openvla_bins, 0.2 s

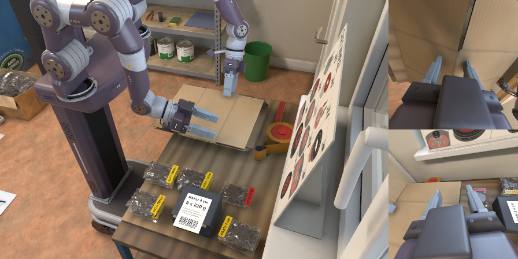R 56 -11 989, 94 32 9, -17 71 -69, 60. L 133 -145 1211, -8 92 39, -37 33 -87, 55. Base. Camera 896, -6 -72 -69

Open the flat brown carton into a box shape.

129 127 128 187 115 104 163 129 124 128 125 127 129 148 128 128 128
